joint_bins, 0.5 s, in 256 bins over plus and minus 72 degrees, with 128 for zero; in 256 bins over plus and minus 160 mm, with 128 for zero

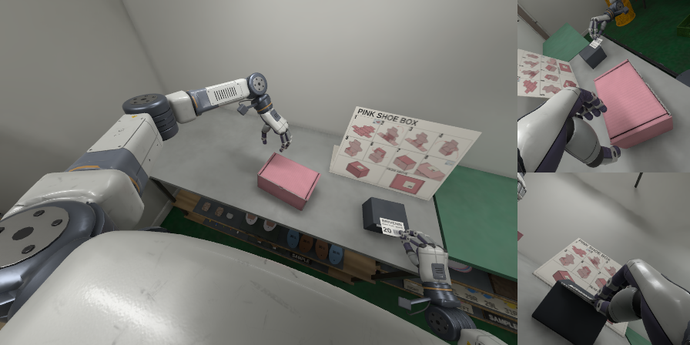R joints -9 73 -51 97 -110 -60 168, 430 -376 940, 81 25 -53, 51 15 85, 0, tips 15 40 124, 21 50 126, 4 50 125, -13 47 122, -27 49 109. L joints 74 33 -81 67 115 -75 -70, 584 138 1031, -9 1 -100, 14 99 0, 60, tips 15 -10 124, 21 -84 125, 4 -84 125, -12 -85 121, -27 -87 109. Torso joints 834. Base. Head 21 56. Camera 117 25 1534, 53 20 -83, 35 -94 0

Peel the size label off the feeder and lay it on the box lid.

130 143 132 146 154 155 114 1 128 128 128 128 128 128 128 128 128 128 128 128 128 128 128 128 128 128 128 128 128 128 160 128 128 128 128 128 128 128 128 128 128 128 128 128 128 128 128 128 128 128 128 128
